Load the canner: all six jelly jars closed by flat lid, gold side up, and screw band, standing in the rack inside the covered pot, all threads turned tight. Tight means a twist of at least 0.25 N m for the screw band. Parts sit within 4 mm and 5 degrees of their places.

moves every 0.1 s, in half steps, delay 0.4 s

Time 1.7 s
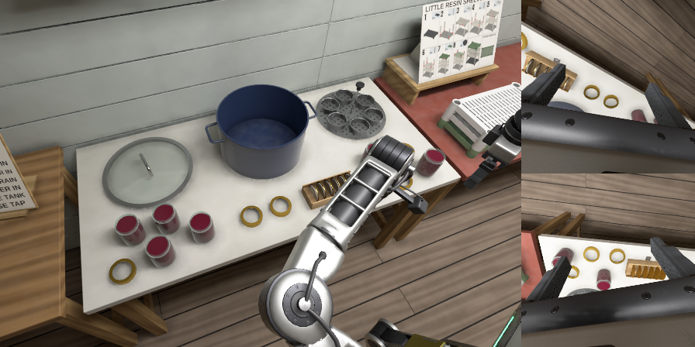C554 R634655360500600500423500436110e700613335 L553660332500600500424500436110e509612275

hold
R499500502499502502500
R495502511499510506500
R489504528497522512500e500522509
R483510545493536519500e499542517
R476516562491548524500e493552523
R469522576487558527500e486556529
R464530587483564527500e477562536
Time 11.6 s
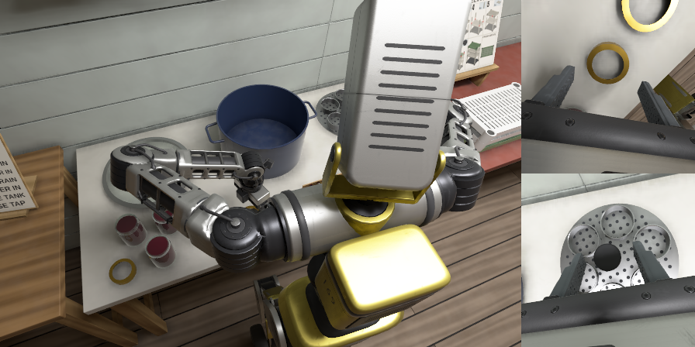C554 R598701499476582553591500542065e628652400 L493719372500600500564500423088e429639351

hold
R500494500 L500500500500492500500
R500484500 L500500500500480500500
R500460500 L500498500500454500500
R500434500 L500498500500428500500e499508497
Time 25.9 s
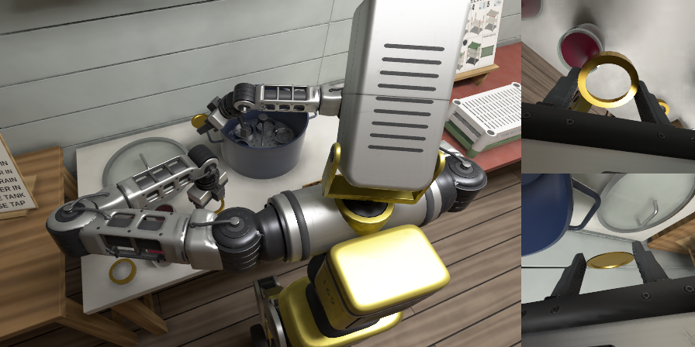C554 R455683427440575528458500409064e560638402 L464704364500600500557500582073e415636314

B500500507
B500500510
hold
B500500502
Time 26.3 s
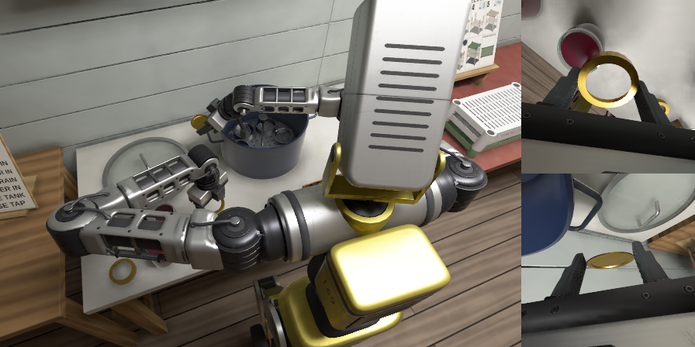C554 R455683427440574529458501409064e560639401 L464704364500600500557500582073e415636314

B500500502
B500500504
B500500505
B500500507
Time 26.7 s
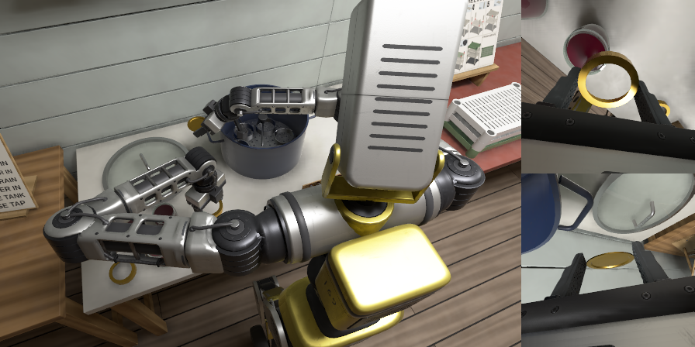C554 R453684425439574528460501409064e558639402 L463704362500600500555500583073e415636311

B500500508
B500500510
B500500511
B500500512
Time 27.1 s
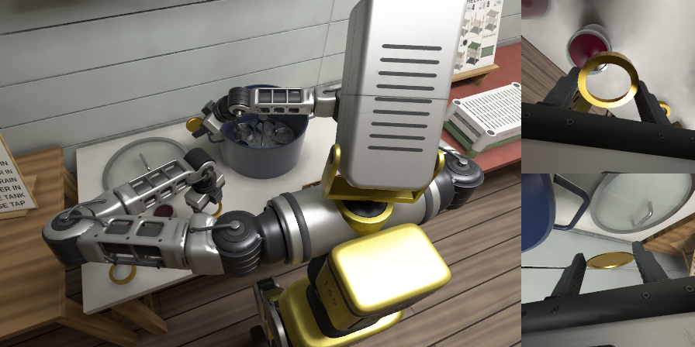C554 R451684424439574527461501408064e556639402 L462704361500600500554500584073e414636309

B500500513
B500500514
B500500515
B500500515
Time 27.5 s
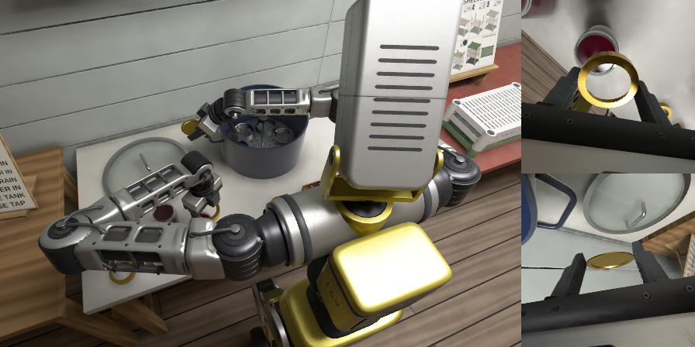C554 R447684421438574525464501407064e553639402 L461704358500600500551500586073e415636305

B500500516
B500500517
B500500518
B500500517
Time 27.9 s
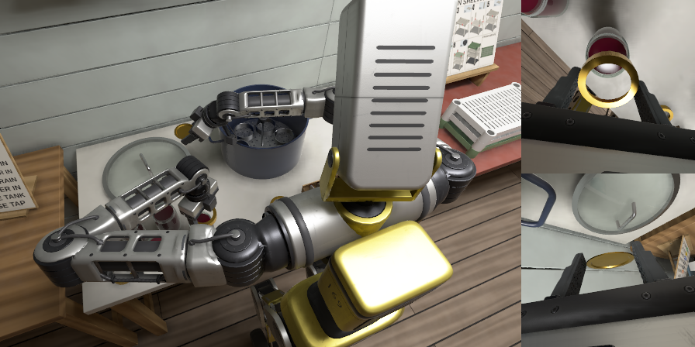C554 R442684416437574522468501405064e549639402 L459704355500600500547500588073e415636299

B500500517
B500500517
B500500518
B500500517
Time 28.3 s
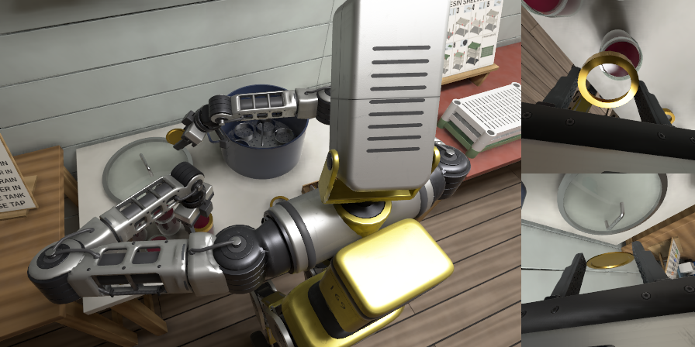C554 R438684411436574519473501404064e545639403 L457704351500600500543500590073e415636294

B500500517
B500500516
B500500515
B500500514
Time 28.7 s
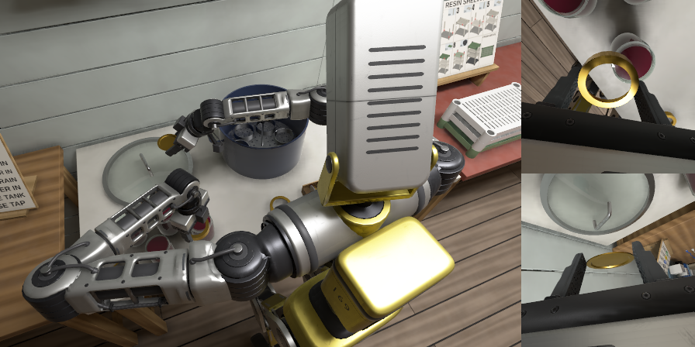C554 R432684405435574516478501402064e540639402 L455704346500600500538500592073e416636287

B500500514
B500500513
B500500512
B500500510
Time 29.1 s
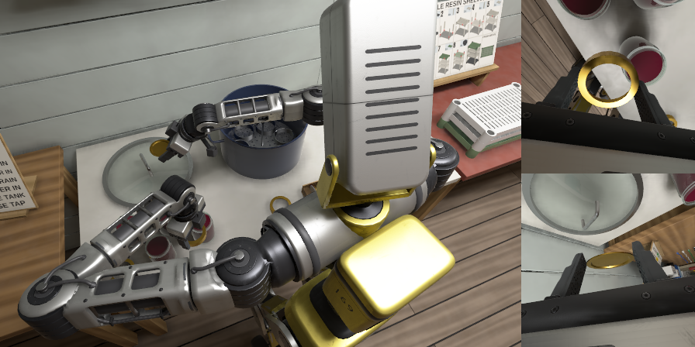C554 R428684400434574512483501402064e536639402 L453704341500600500534500594073e418636280

B500500509
B500500507
B500500506
B500500505
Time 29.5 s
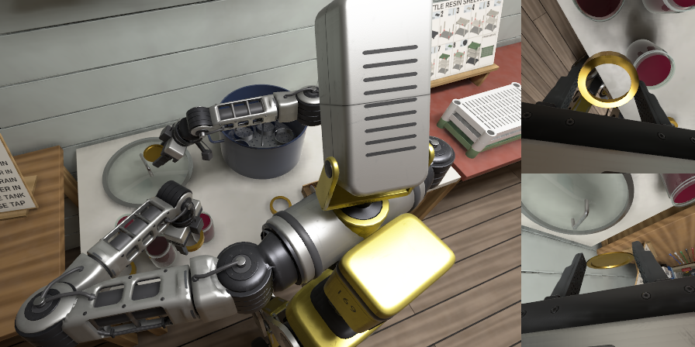C554 R424684395434574510486501401064e532639402 L452704338500600500530500595073e419636275

B500500503
B500500502
hold
hold
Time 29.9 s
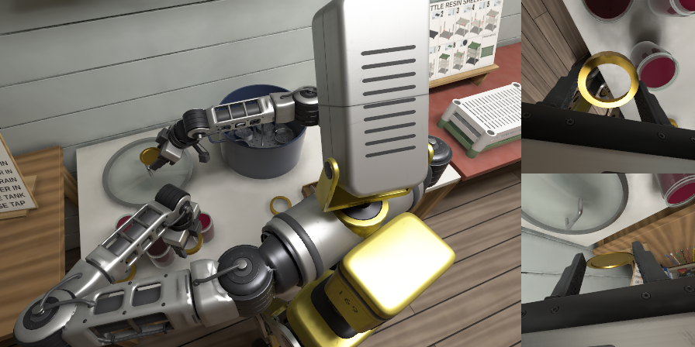C554 R423684393434574508489501401064e530639401 L451704336500600500528500596073e420636272

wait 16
L500498500
R500498500e500504500 Le499506497
Re499508502 Le501512498
Re501512503 Le500518496
Re501514503 Le500522496
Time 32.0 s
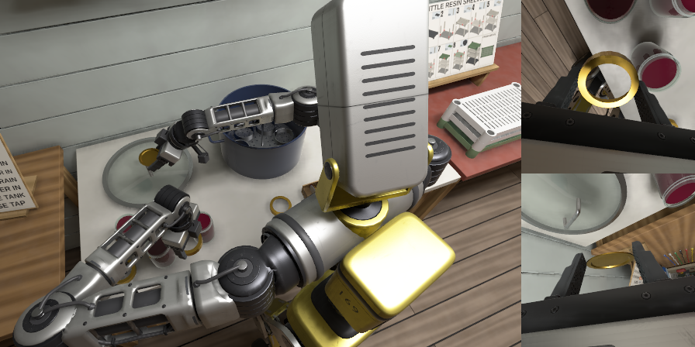C554 R422684392434574508489501401064e529639401 L451704335500600500528500596073e420636272

Re499516502 Le501526498
Re500518500 Le499526497
R500500500e500516500 Le501524498
Re500514500 L500502500e500520500
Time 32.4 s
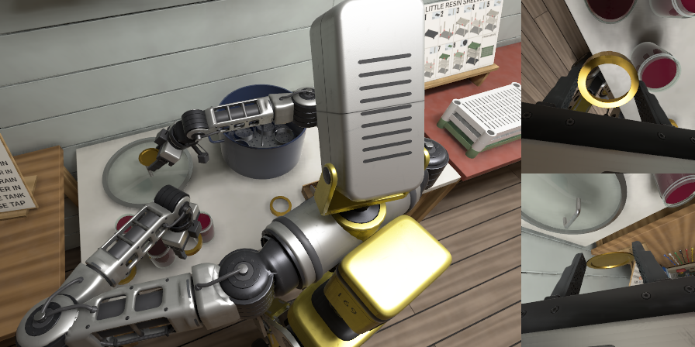C554 R422684392434574508489501401064e529641402 L451704335500600500527500596073e420640271

R500502500e500510500 Le500514500
Re500508500
hold
hold
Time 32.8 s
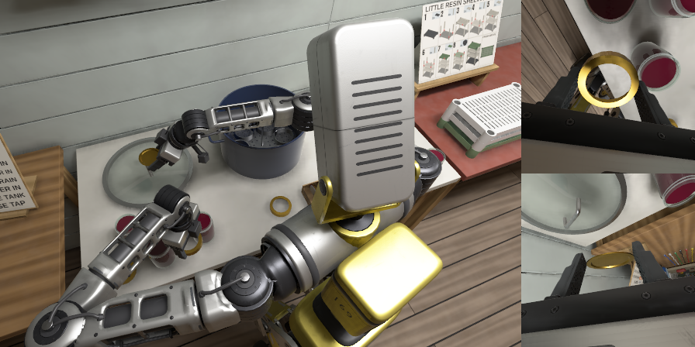C554 R422683392434574508489501401064e529645402 L451704335500600500528500596073e420645270

hold
B497500505
B487500518
B477499533
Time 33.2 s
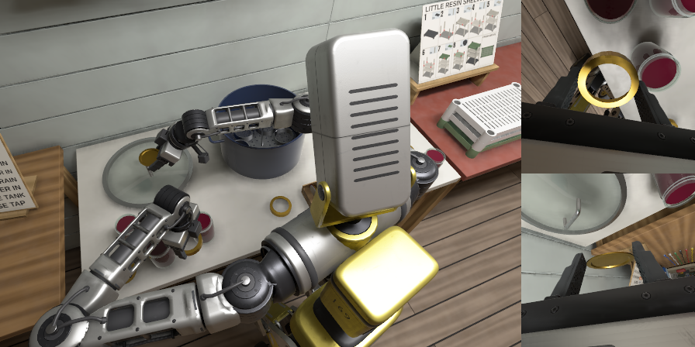C554 R422683392434575508489501401064e529646402 L451704335500600500528500596073e420646270

R501496494 B473499539
B479500531
hold
hold
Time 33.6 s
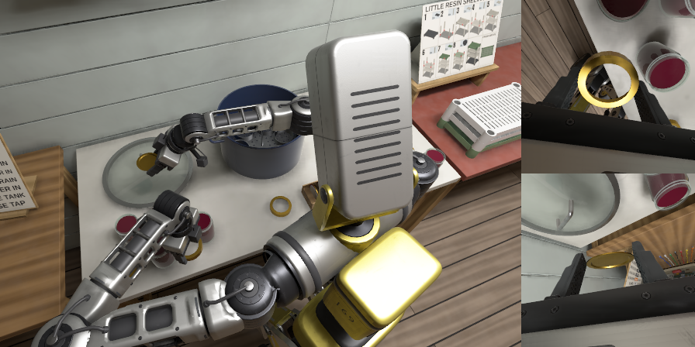C554 R421684382434575504494501400064e528646397 L453704326500600500523500597073e425646260

hold
R502500501
hold
hold
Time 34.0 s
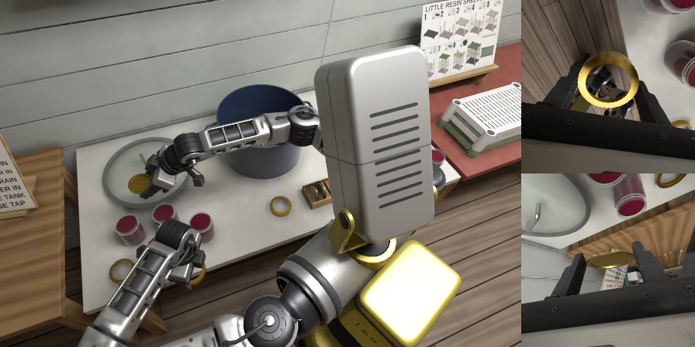C554 R420683369433574501500501400064e526646390 L455704316500600500517500599073e432646248

L497498501
L491490500500492500500
L476476500500480500500
L445448501500458500500
L413426501500434500500
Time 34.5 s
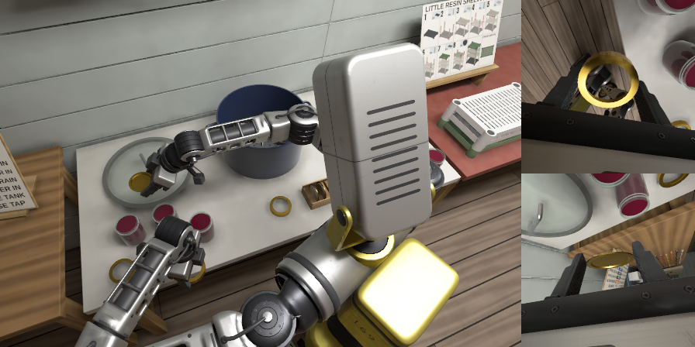C554 R420684370433574501500501400064e526646391 L455704317500600500517500598073e431646249

R501500498 L395428502500418500500
R502500490500498500500 L386442502500412500500
R510502469500494500500 L383466500499410502500
R518508442500492500500 L385488501499412502500
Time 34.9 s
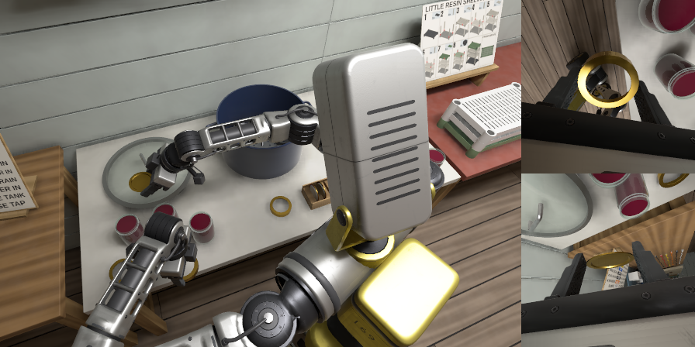C554 R420684370433574501500501400064e526646391 L449698317500600500500500600073e432645247

R525530417498488499500 L394500501499418502500
R529554399498484499500 L409502502499430502500e493494521
R530574397498484499500 L442502502501454503500e496494514
R528580407498484499500 L472502503501478503500e498494510
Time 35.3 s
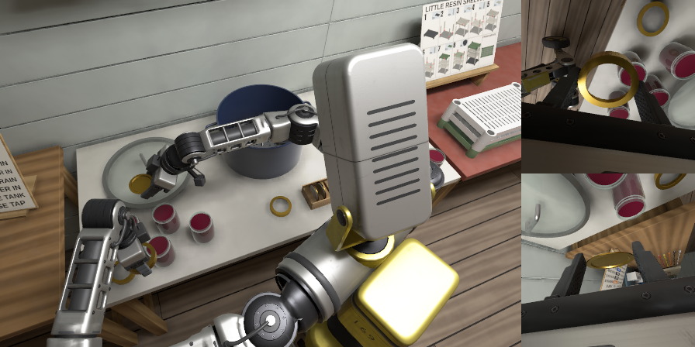C554 R421684367433574500502501400064e526646392 L424685317501600500440500580073e432642247

R521562437498488499500 L488502501
R512534466
R504514486500498500500
hold
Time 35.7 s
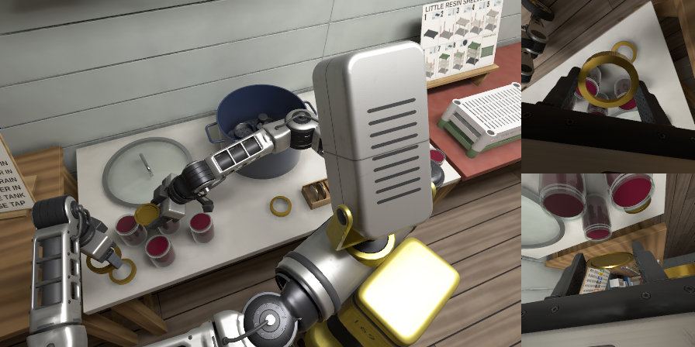C554 R428697345434575491513500401064e524653389 L405685318500600500408500539073e431641251

hold
hold
hold
hold
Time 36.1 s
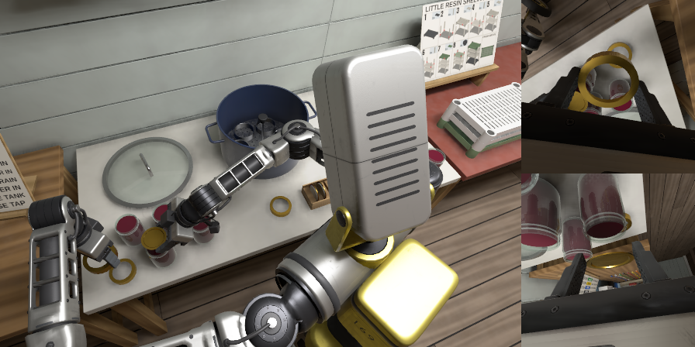C554 R430703338434575488517500402064e524656387 L404685318500600500407500537073e431641251

R499498502
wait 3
R500504500501500498500
R498510499503500495500
R496524498503500493500
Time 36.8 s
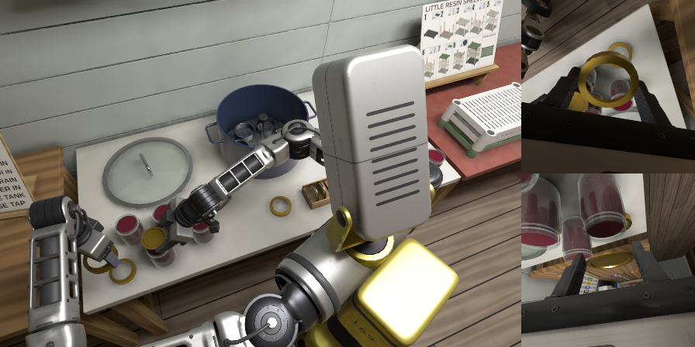C554 R430703338434575488517500402064e524656387 L404685318500600500407500537073e430641251

R496536498503498495500
R497542501
R500540500
R500528500
R500516500
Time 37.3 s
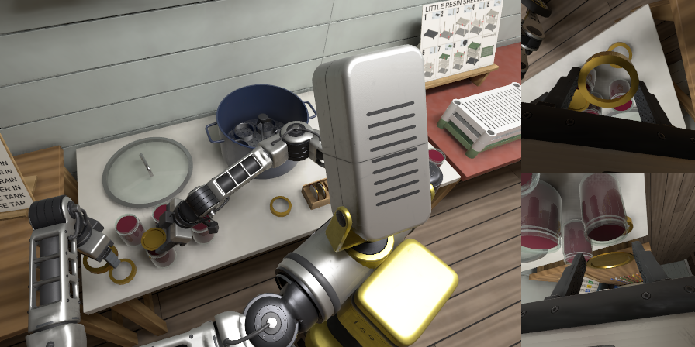C554 R430706338437577489517501402064e523656385 L404685318500600500407500537073e430641251

hold
hold
hold
R499500502501502498514
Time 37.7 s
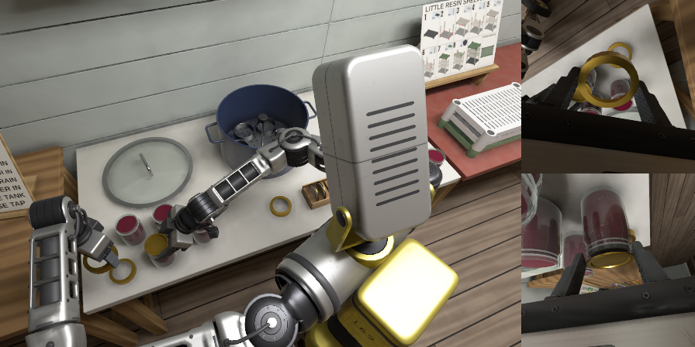C554 R429714338438577489518501402064e523660384 L404685318500600500407500537073e430641251

R499498502
hold
hold
R501488498
R500470500499500502500
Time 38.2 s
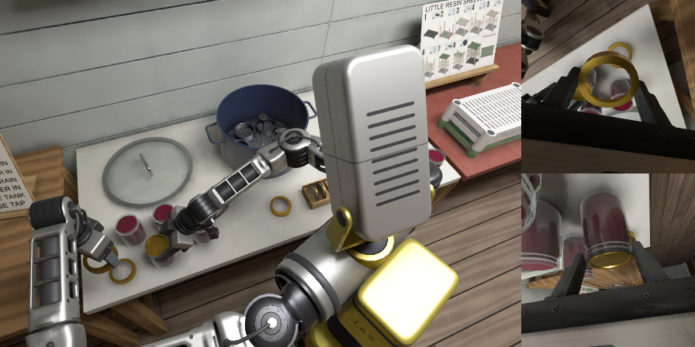C554 R429714338438578489518501402078e522660384 L404685318500600500407500537073e430641251

R501438503495504502500
R504408506485510500500
R509388519461526497500
R514384531440540496500
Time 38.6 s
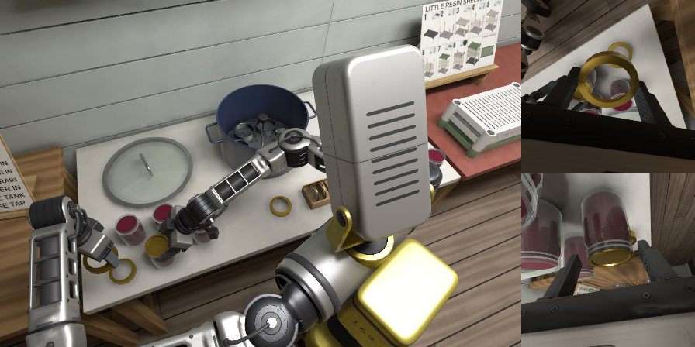C554 R429712338438578490518501402078e523658384 L404685318500600500407500537073e430641251

R519404540422550492500e543518551
R521432545411554487518e547542546 L502500501
R522464548407554481500e549550541 L509502509
R522484548405552476500 L520504518
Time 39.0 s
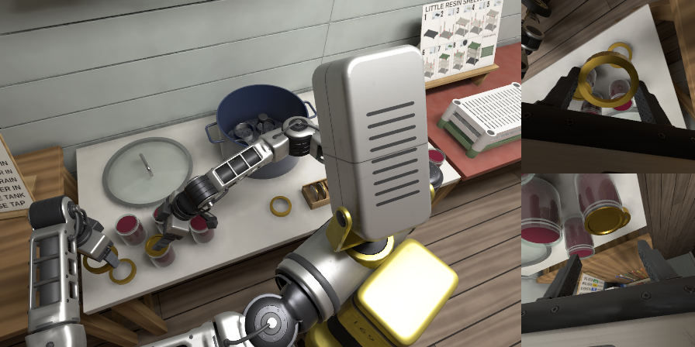C554 R431691341436575483503480402078e527652392 L404685318500600500407500537073e431641251

R523494546405548471500 L539516536
R522496548405544467500 L555534552500498500500
R522496548406538460500 L567560560
R524496549406534456500 L569576561
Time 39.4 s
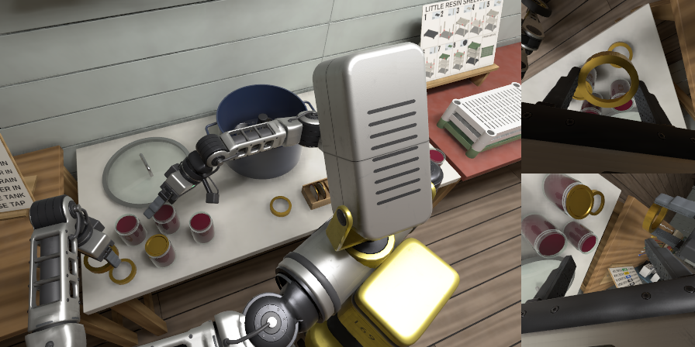C554 R436678351433564462464428441096e538662401 L406685319500600500407500537073e430641252

R525494547407530452500 L560572552
R525494547411524450500 L544556538
R524494544417518450500 L523532522
R520494538429512454500 L507512508
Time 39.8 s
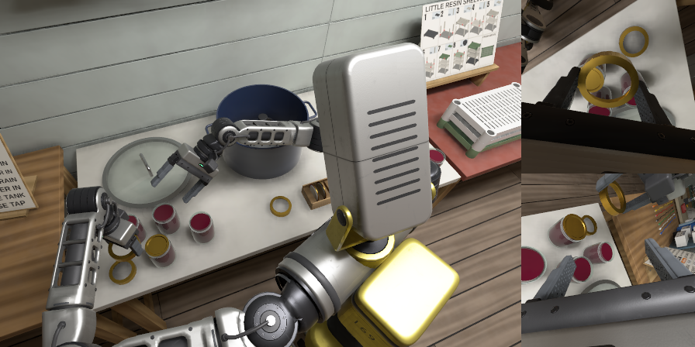C554 R440677360433550445437422506096e545670404 L416693329500600500407500537073e429642258

R513496524453506469500 L502502501
R506498511476504485500
R502500505492502494500
hold
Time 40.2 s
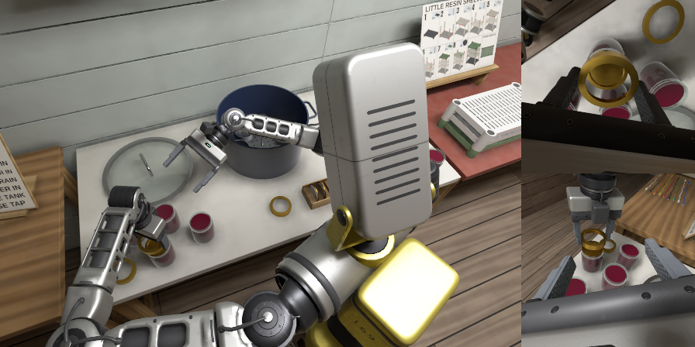C554 R446676371437530429423481560096e551677404 L426705337500600500407500537073e427646265

hold
hold
hold
hold
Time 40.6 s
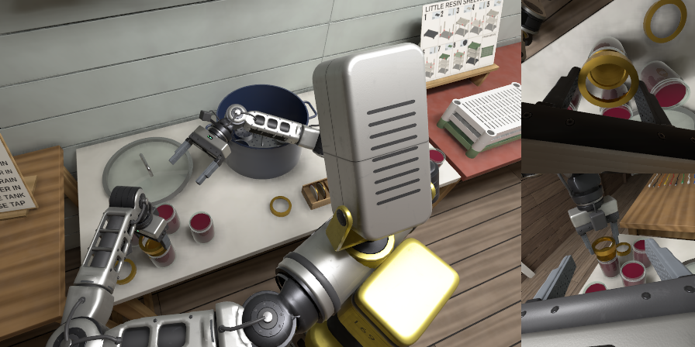C554 R447675374438524426423500564096e551678404 L426705337500600500407500537073e427646265

R499500497
hold
R501502498
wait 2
L500506500
L502516501497498501500
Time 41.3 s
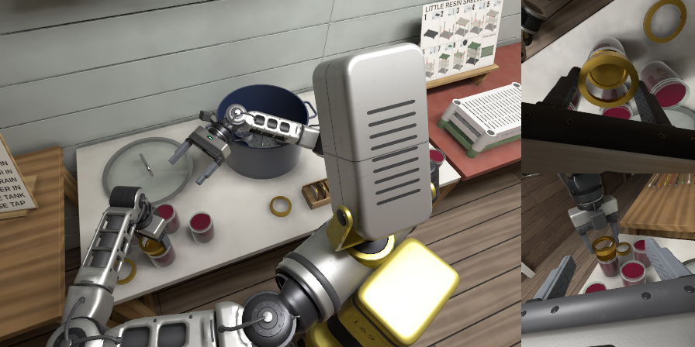C554 R447675373438525426423500564096e551678404 L426705337500600500407500537073e427646265

L502530501
L501540503
L502534501
L500522500
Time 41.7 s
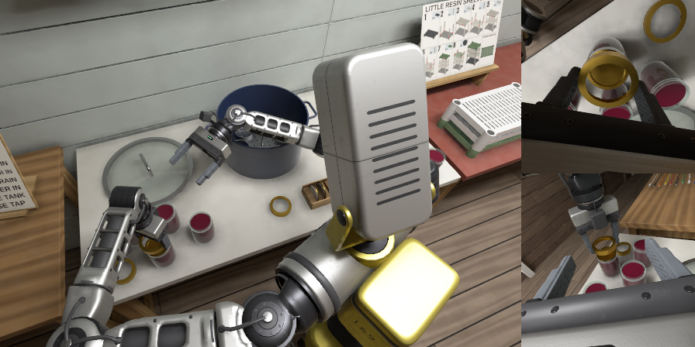C554 R447675373438525426423500564096e551678404 L426706337500600500407500537073e427646265

L500510500
hold
hold
L500504500500508500500
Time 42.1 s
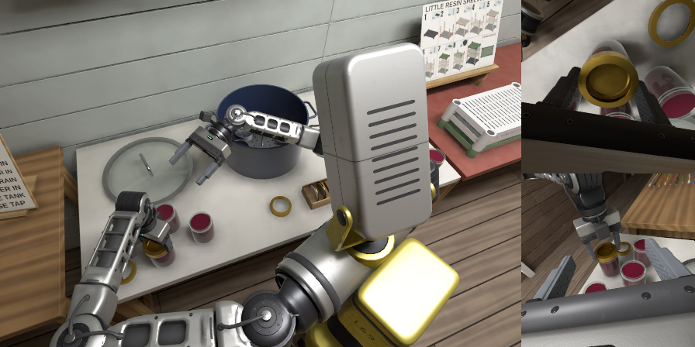C554 R447676373438525426423500564096e551678404 L427713338500600499407500536073e427649267

L500506500500522500500
L500506500498548499500
L501506498497574501500
L501506498500592500500
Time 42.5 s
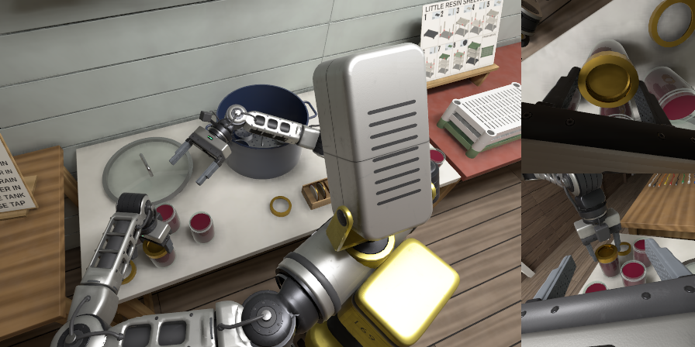C554 R447675373438525426423500564096e551678404 L426714338499600499407500536073e427649266

L501506498498604499500
L503506499498608499500
L501506498500608500500e500496500
L501506498500608500500
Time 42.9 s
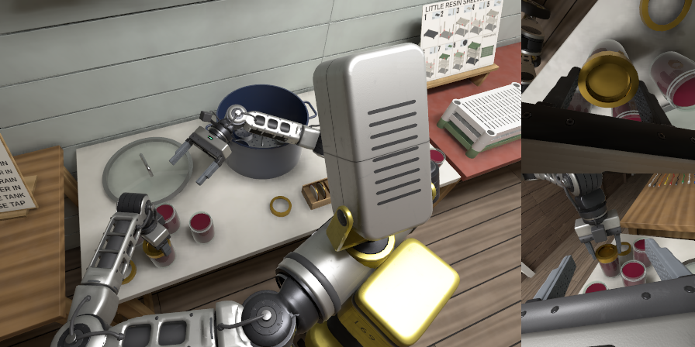C554 R447675373438525426423500564096e551678404 L426714338499600499424500565073e427649266

L501504498498610499500
L501504498498610499500
L501504498500608500500
L501504498500608500500e500496500
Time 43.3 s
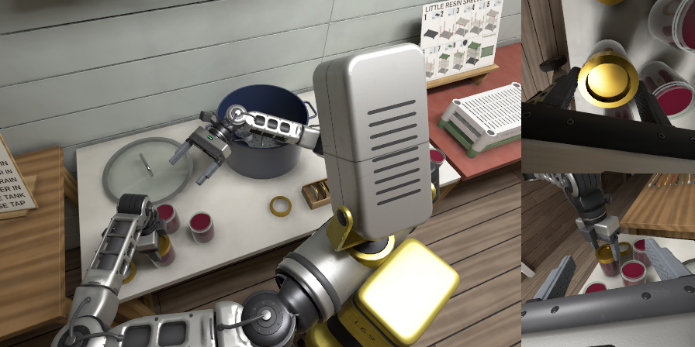C554 R447675373438525426423500564096e551678404 L427714337499600501502500600073e427649266

L500504500498610499500
L501504498498610499500
L501504498500610500500
L501504498500608500500
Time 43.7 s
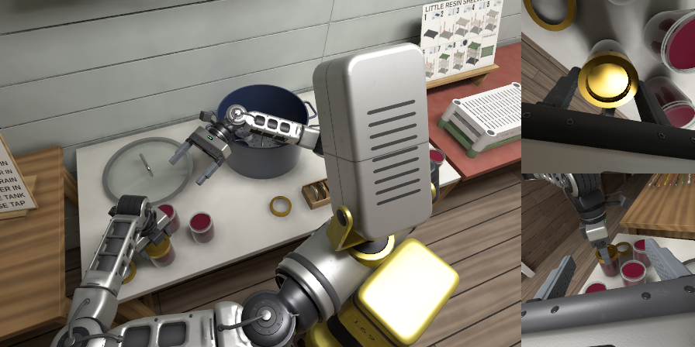C554 R447675373438525426423500564096e551678404 L426714337499600501574500567073e427649265

L500504500500608500500e499494502
L500504500500610500500
L500504500500610500500
L501504498500608500500
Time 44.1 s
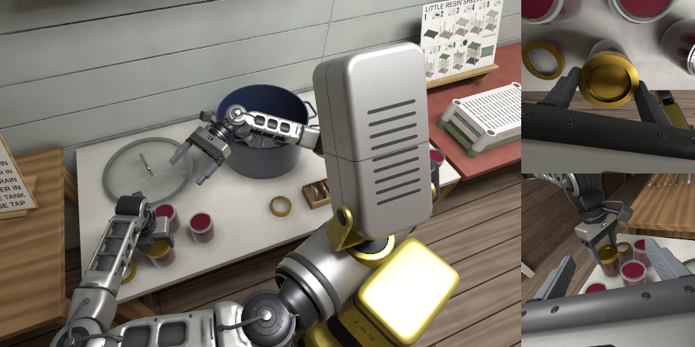C554 R447675373438525426423500564096e551678404 L426714337500600502600500492073e427649265

L499504497500608500500
L498504499500610500500
L498504499499610502500e499496506
L498504499499608502500
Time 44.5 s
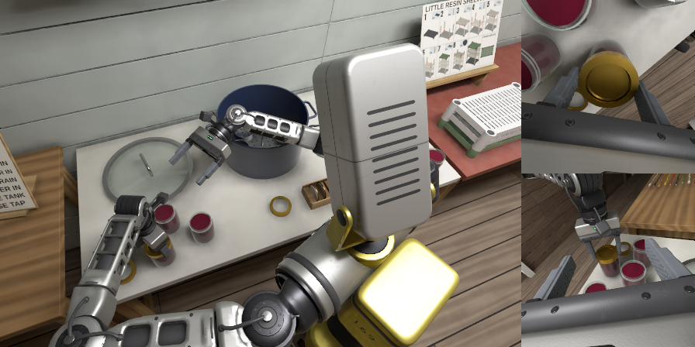C554 R447675373438525426423500564096e551678404 L426714337501600501570500429073e427648266

L498504499500608500500
L499504497500608500500
L499504497500606500500
L498504499497598501500e499494502
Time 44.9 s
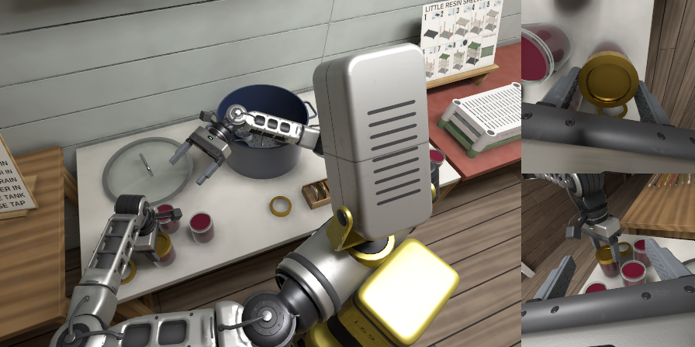C554 R447675373438525426423500564096e551678404 L426715338501600500497500400073e427648266

L498504499497586501500
L498504499500560500500
L501502498500532500500
L501502498500514500500
